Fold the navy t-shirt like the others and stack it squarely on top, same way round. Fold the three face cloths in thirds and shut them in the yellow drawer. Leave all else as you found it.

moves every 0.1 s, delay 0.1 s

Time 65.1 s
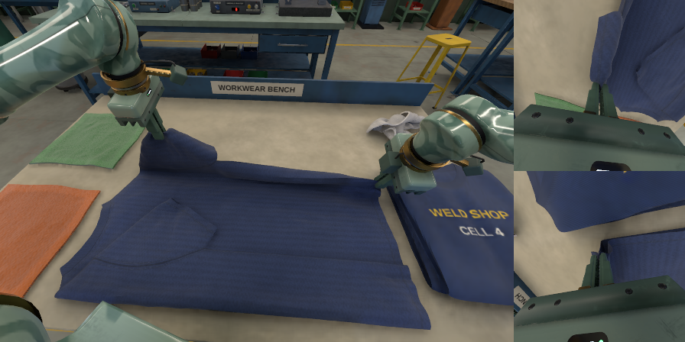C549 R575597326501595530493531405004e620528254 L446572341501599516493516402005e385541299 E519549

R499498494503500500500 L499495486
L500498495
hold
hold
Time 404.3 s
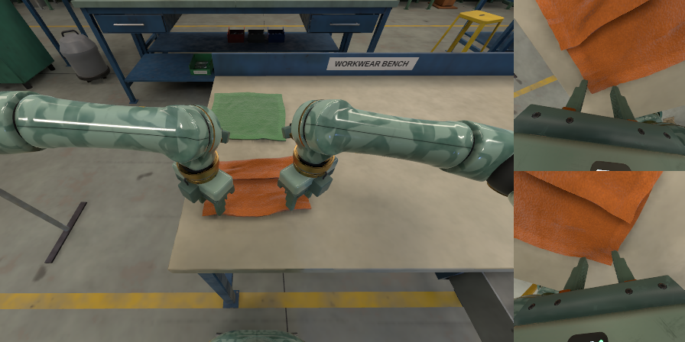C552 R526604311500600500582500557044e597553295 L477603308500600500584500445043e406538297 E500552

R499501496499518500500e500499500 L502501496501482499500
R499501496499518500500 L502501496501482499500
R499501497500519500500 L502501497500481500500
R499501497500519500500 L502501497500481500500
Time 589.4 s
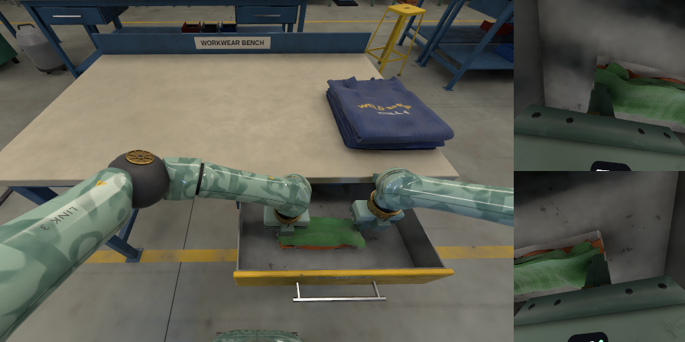C552 R579646312500600500600499502000e626556268 L521646310500600501600500502000e454565299 E500552

R500483499500500501510 L500483499499500500510
R500474498 L500473499
R500464497500500500514 L500462498500500500510
R500458497 L500456498
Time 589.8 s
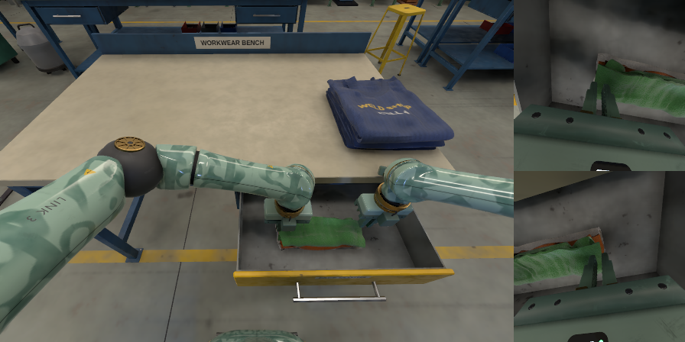C552 R579637312500600500600500502020e627553266 L520636309500600500600500502021e452561301 E500552

R500462496 L499460498
R500476497 L500475499
L500491499
hold
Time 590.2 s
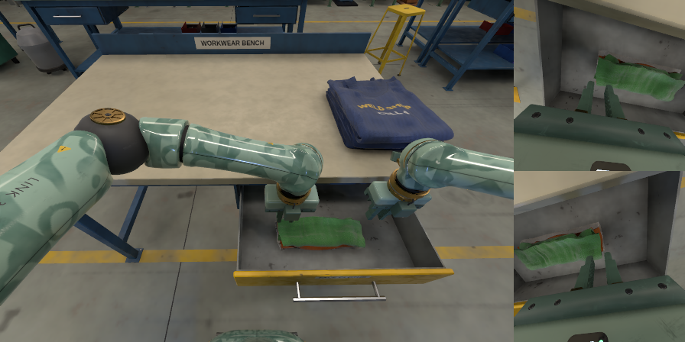C552 R579624311500600501600500501020e630547264 L520623309500600500600500501021e450550304 E500552

L500500500
hold
hold
R502499500504495498500 L496496499500500500503
R503498499508490497503 L492492498500500500507
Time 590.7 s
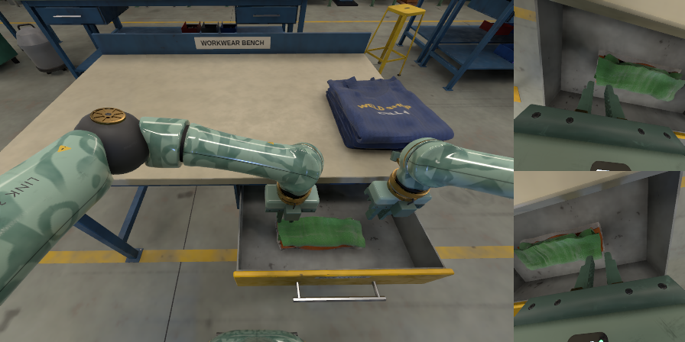C552 R579624311500600501600500502020e631547263 L520623309500600500600500501023e450550304 E500552

R504498498510488497500 L490491497
R505498498511488496500 L490491496500500500503
R504499498511488496500 L490491497
R503498498510488497500 L490491497499500500504
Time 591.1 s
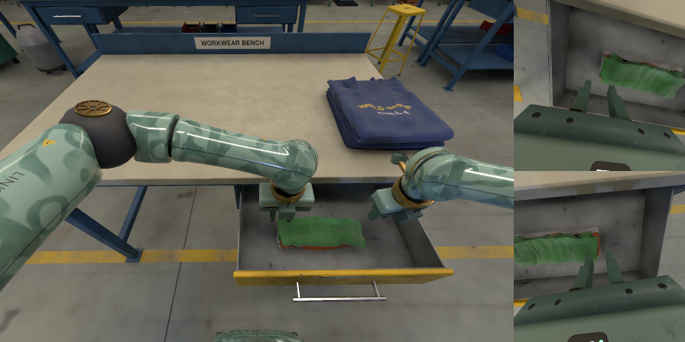C552 R581623310504599514598494518023e633547259 L517619308500600500600500501031e446547305 E500552

R504498498510488497500 L491491497
R504498498510488496503 L491491497500500500503
R504498498510489496500 L491491497
R503497498511489497500 L490491497500500501504
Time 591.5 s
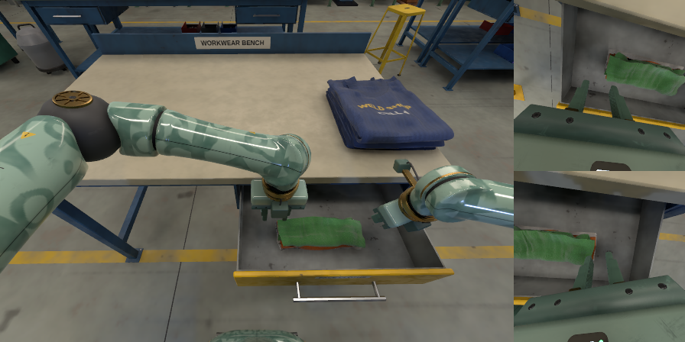C552 R583622310505595532592483536026e636546251 L512615306501600500600499501038e441543305 E500552

R503497498511488497500 L490491497
R503498498510488496500 L490491497500499500503
R503498498510489496500 L490491497
R503497498510489497503 L491492497499500500504
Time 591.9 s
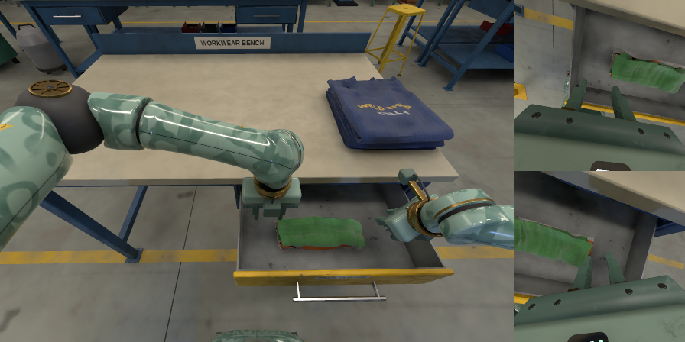C552 R584622309503589545584473547026e637545246 L508612306500600500600500502045e438541306 E500552

R503497498511488497500 L491491497
R503497498511488497500 L491491497500500500503
R503497498510489497500 L490491497
R503497498510489496500 L490491497500500501504
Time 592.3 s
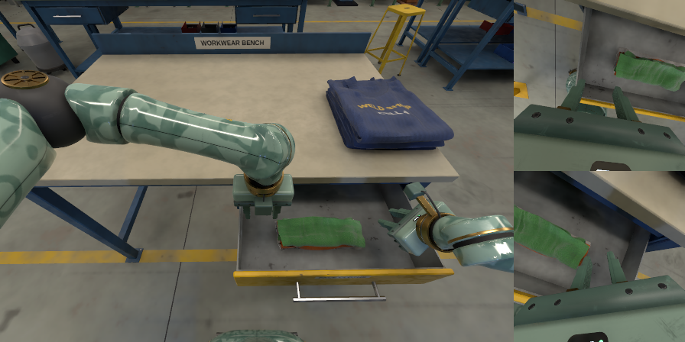C552 R586621308498580560572460556029e639543237 L504607304501600500600499502052e432537305 E500552

R502496498511488496500 L490491497
R502497496511488497500 L490492497
R499498491510489497500 L489492497
R494498486510489496503 L487493497500500500505
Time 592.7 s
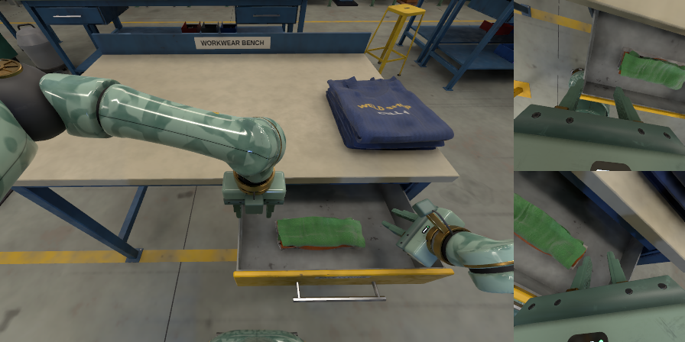C552 R587620307491571570561448561029e640541232 L500604303500600500600500502056e429534305 E500552

R492498483510489496500 L486493496
R492498482511488497500 L486493496499500500503
R493498482511488497500 L486493496
R492498482510488496500 L486494496500500500503
